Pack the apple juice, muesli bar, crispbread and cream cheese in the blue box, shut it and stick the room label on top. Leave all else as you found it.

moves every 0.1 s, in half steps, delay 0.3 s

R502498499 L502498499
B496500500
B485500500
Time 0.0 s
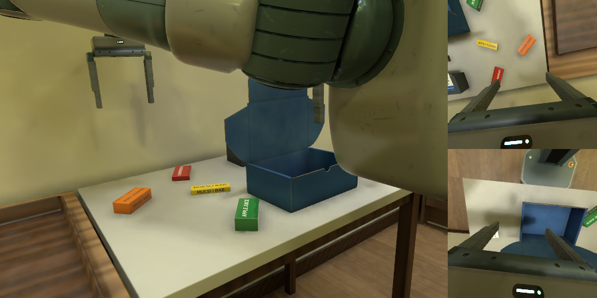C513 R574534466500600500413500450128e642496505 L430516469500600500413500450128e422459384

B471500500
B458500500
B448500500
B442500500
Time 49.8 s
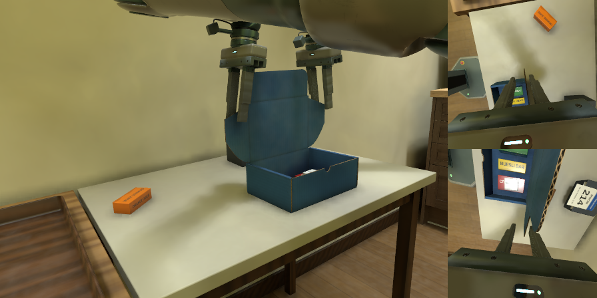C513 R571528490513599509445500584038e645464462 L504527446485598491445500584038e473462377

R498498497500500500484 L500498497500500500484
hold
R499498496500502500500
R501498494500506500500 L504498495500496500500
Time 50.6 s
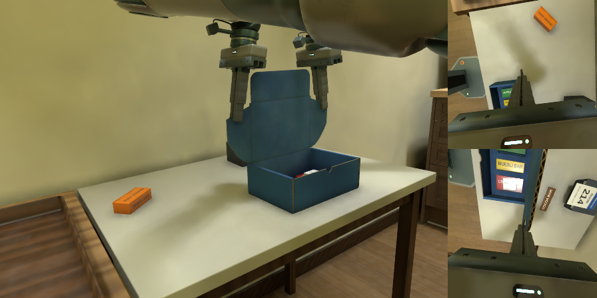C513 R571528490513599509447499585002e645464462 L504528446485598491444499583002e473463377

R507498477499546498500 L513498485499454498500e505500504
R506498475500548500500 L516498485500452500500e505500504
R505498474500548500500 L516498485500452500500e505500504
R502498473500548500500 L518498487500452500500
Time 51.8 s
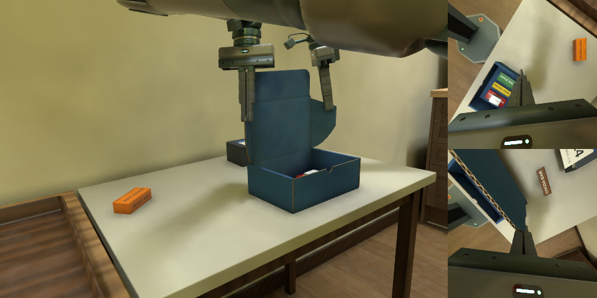C513 R573528480515599497520499598002e646463461 L511528441496598483402500522002e474462377

R489498476500548500500 L519498498500452500500e504496502
R487498477500548500500 L520498500500450500500e504498502
R486498478500548500500 L518498501502450499500e502500503
R486498478500548500500 L518500501502452499500e501500502
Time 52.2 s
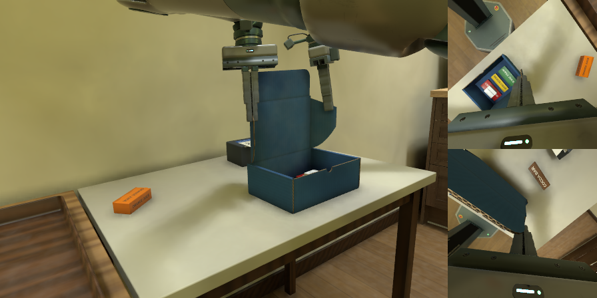C513 R572528477514599493547500588002e646462461 L514528441501598483400499494002e474462377

R486498478502546503500 L520500500504452502500
R489502473506546508500 L524502495510454503500
R494506469511542512500 L526506488516458508500
R502514463521534517500 L527512479524466512500
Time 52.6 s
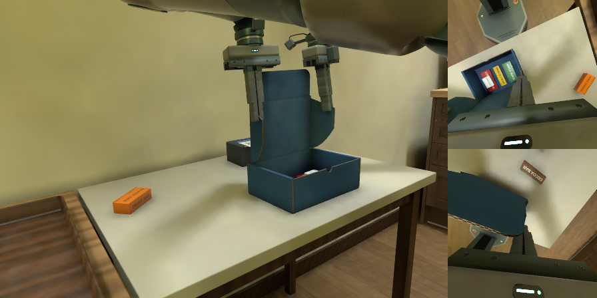C513 R570528474511599490570500572002e646462461 L517528442505599484406500466002e474460377

R510520460529524521500 L528518471532476516500
R517526459534514525500 L528524464537486519500
R520530460537506525500 L525528461540494523500
R521534464537502525500e564512492 L524530462540498523500
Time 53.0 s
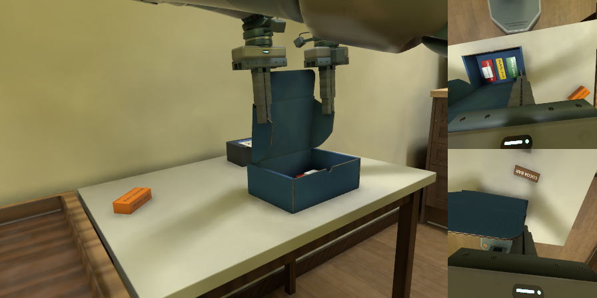C513 R569530470503600495583500555002e651461461 L521529441504600493416500446002e471458374

R519536465537502525500 L521534464538498524500
R515534471533500523500 L517530469534498522500e514482505
R513530475527500519500 L513528475529500518500e516492511
R508522481521500514500 L511522482522500513500e514496512
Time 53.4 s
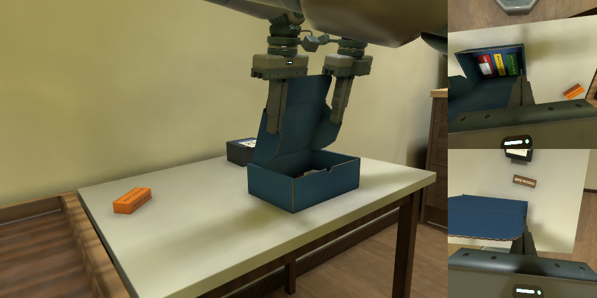C513 R572536463487597520586501551002e664462459 L526534434489598519419502442002e468453369

R505516486514500509500 L508514487517500509500
R503508490
R501504494502500503500
L500500497
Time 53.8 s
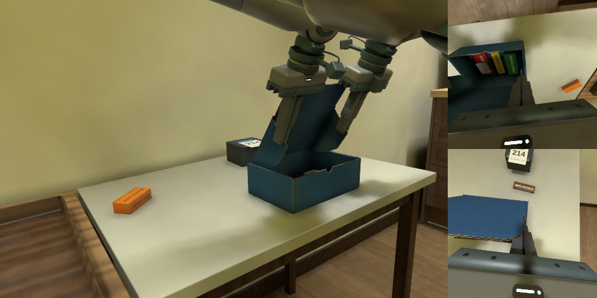C513 R575540460477591535586503551002e671466459 L528539431479592534418502442002e471451370

L500498497
hold
hold
L500498497502500499520
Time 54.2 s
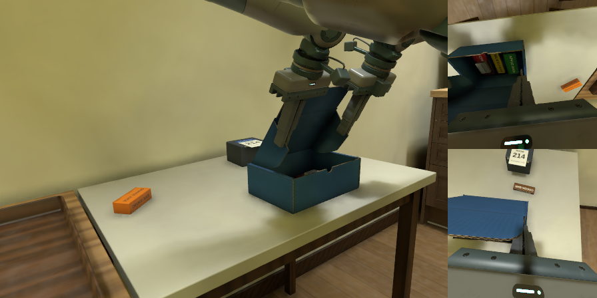C513 R575542459474589538586503551002e672467459 L528540430477590537418503442002e471451371

hold
hold
hold
L502486493
L506466485500500503500
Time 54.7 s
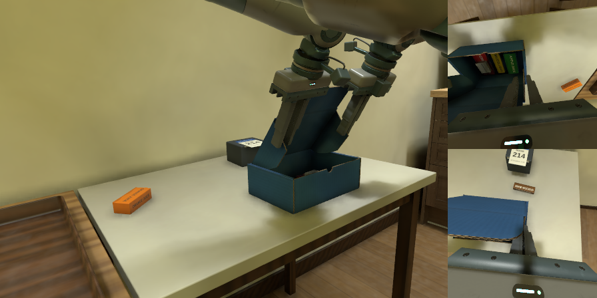C513 R575542459474589538586503551002e672467459 L528540430477590537418503442022e471451371

L517440477498504501524
L531418471494510502500
L545406470488520501500
L556404475484528502500e532438489
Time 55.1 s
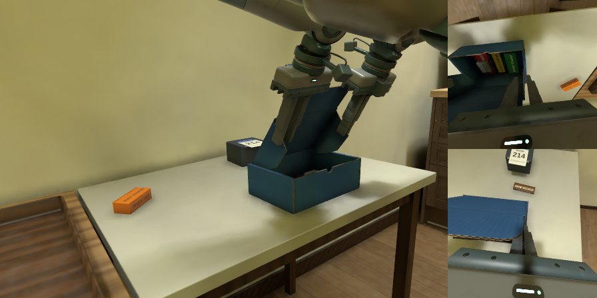C513 R575542459474589538586503551002e672467459 L529537429477590538418503442022e471450371

L564408482481534502500
L566412485480538503500
L560420497480540503500
L552430516480540503500
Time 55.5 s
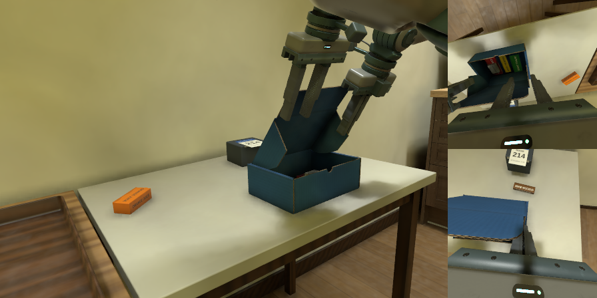C513 R575542459474589538586503551002e672467459 L537522425480592534412499452046e475440368

L540444540480538503500
L530458560480538503500
L523472570480536503500
L518486569481534502500
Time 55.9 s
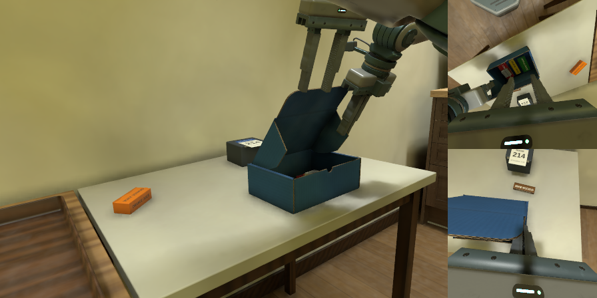C513 R575542459474589538586503551002e672467459 L547509426486595527404493474046e481433369

L513504553487526502500
L507524530494516502500
L506536505502508503500
L510536487508502504500e501506504
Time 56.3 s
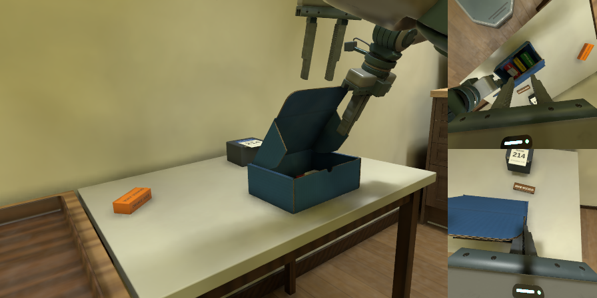C513 R575542459474589538586503551002e672467459 L551505438489598517401490495046e488436376

R499498496500500500520 L510526480509502506500
L506514485508500504500
hold
hold
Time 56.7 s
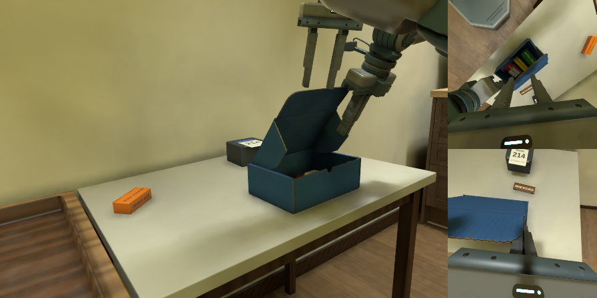C513 R575542459474589538586503551002e672467459 L552509439488598517401488501046e490439379

R501486494 L499502498
R508462484
R525440481
R549428488e555462473
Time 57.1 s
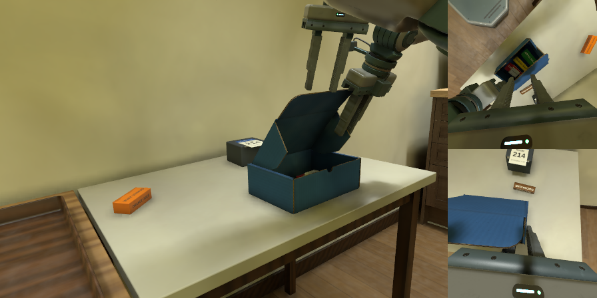C513 R575542459474589537586503551022e672467459 L553511438487597521401486501046e490438379

R561440511496500498500
R562468546488500491500
R541496570479498486500
R505514576471498479500
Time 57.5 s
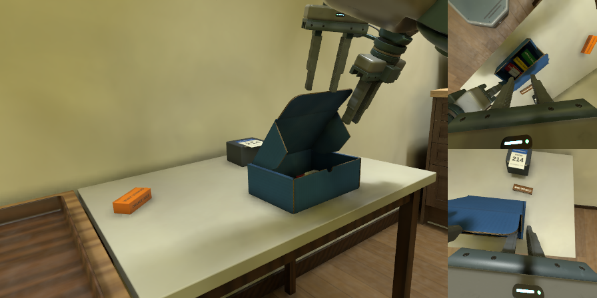C513 R580532457474589538586503551022e676463457 L553511438487597520401486501046e490438379

R476520574466496475500
R458520567462496473500
R451518565462496473500e384498533
R450520563462498473500e370504531
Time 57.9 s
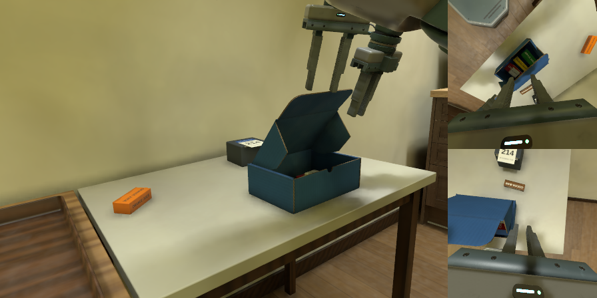C513 R586532468482595526586502552022e684463454 L553511438487597520401486501046e490438379

R442522559463498475540e355510527
R430530553465498477540
R415538540469496479540
R401552518477498483500
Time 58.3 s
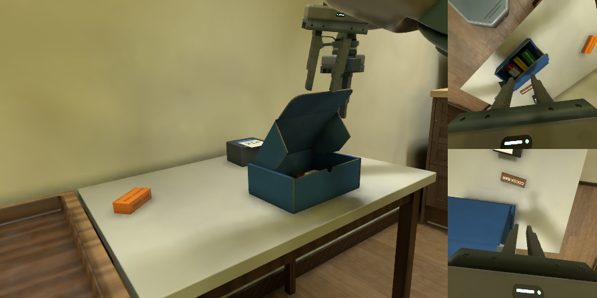C513 R579535478495600506585501553022e665462459 L553511438487597520401487501046e490438379

R392560497486498488500
R387566478
R388566465499500498500
R393564458
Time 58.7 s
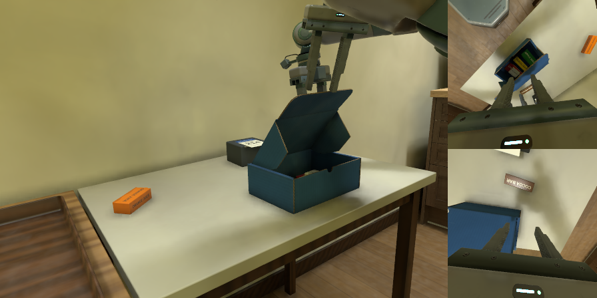C513 R565541486508599485584501554070e638467462 L553511438487597520401487501046e491438379

R406562459
R424558457
R448550459
R476538458
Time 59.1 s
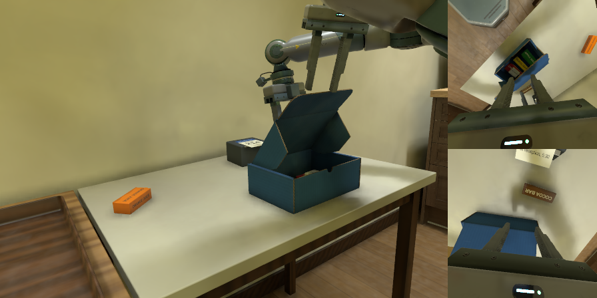C513 R545553480511598482584500555070e617475460 L553511438487597520401487501046e491438379

R493522468
R501510479
hold
hold
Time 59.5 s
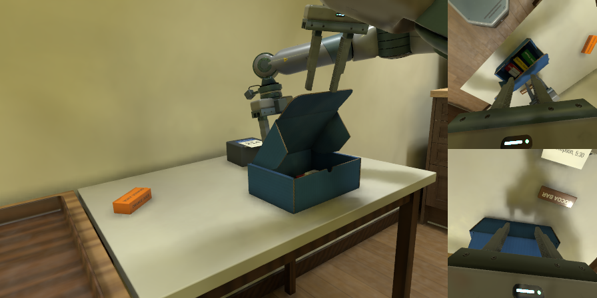C513 R537561474511598483584500555070e608481457 L553511438487597521401487501046e491438379

hold
R502498493 L499506496506498505500
R503498490500498500500 L501512492514498509500
L506526485517498512500
L510542480517498512500
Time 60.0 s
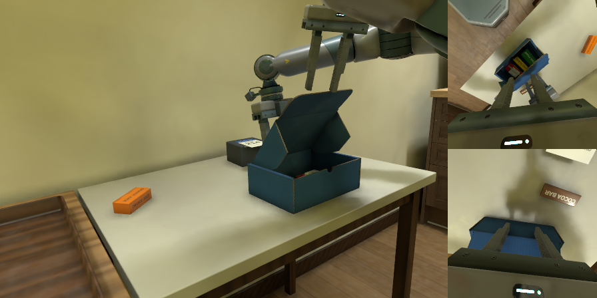C513 R537563472511598483584500555070e609481458 L553511438487597521401487501046e491438379

L510558480
L508568484508498507500
L504574492
L501576494e508534524
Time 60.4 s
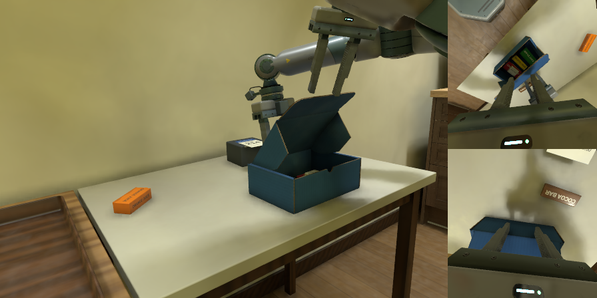C513 R537562472510598484584500555070e610481458 L555514435482594528402482499046e492436379

R505498494 L499572496498498501500
L501570494496500498500
L502572493491500494500
L504572489484500489500
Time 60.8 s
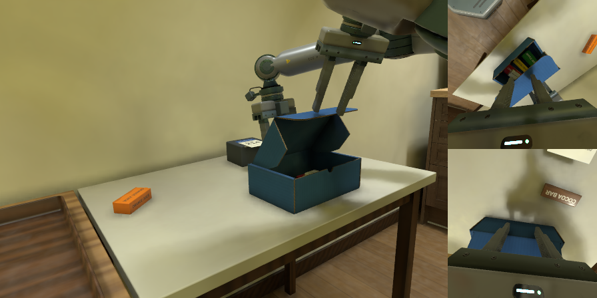C513 R537563472510598484584500555070e610481458 L556523434480593531402480498046e494441382

L508574487480500487500
L508572484476500485500
L510572480479500486500
L510570480483500488500
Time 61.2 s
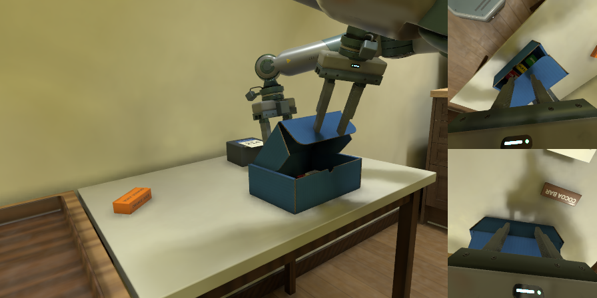C513 R537563471511598484583500555070e610481458 L557535433482594528402481498046e493448386

L511564482488500491500e493550510
L509552483
L510520480496500498500
L511482479
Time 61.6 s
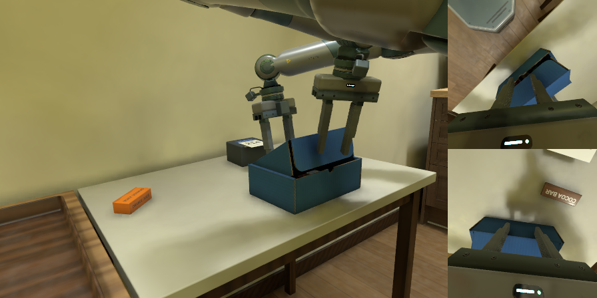C513 R537563471511598483583500555070e610481458 L559549430490598515401490500045e491459388

L508440487
L500412497499500498500
L484418525495500496500
L464442552490500493500
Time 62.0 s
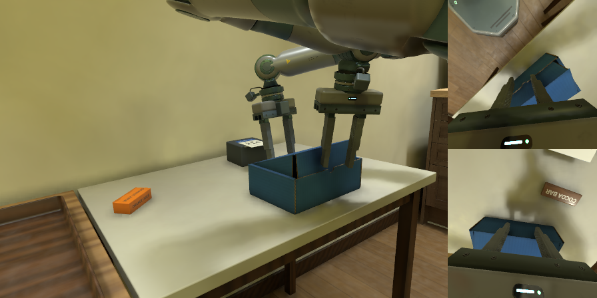C513 R537563471511598483583500555070e610481458 L560554427492599512400492501046e491462389

L452476572486500491500
L447498578484500489500e484536502
L455508567488500491500
L468508550492500493500
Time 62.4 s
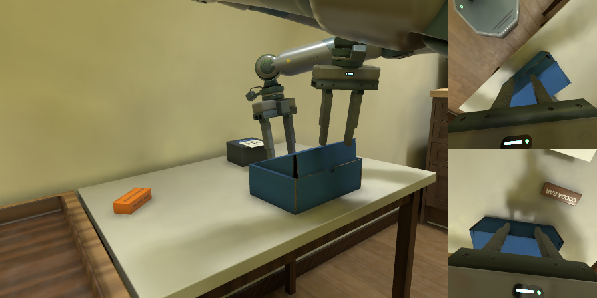C513 R537563471511598483583500555070e610481458 L559541430493599509400493501046e489456386

L481504527
L491500512499500498500
hold
hold
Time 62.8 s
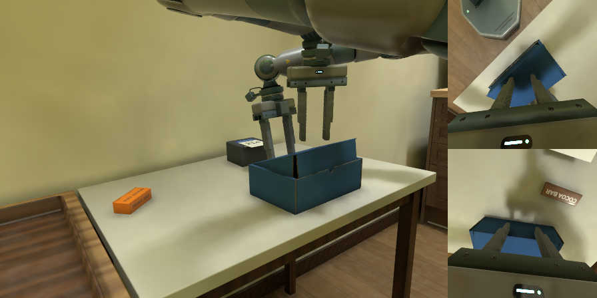C513 R537563471511598483583500555070e610481458 L550541442499600501400499501046e487461387

R500498497
hold
L502510496
L504530492
L504550489
L506560488
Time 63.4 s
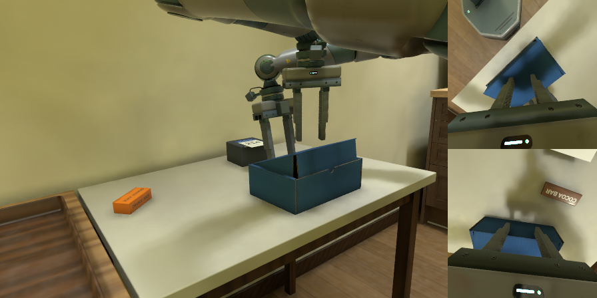C513 R537563471511598483583500555070e610481458 L549542444500600500400500501046e487462387

L504556489
L504548492
L501540494e506522508
L502534496
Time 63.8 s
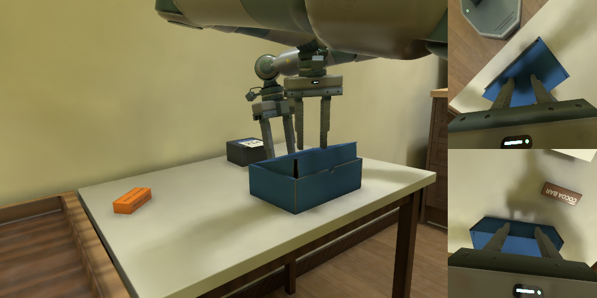C513 R537563471511598483583500555070e610481458 L550547443500600500400500501046e487466388

L500528497
L500516497
hold
hold
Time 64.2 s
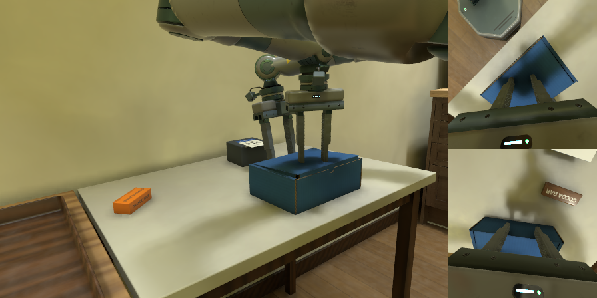C513 R537563471511598483583500555070e610481458 L551556442500600500400500501046e487470389

R497470502 L499480496
R498442507 L496460495501504502500
R517416509 L490452490506512511500
R546412505 L483458485512522519500
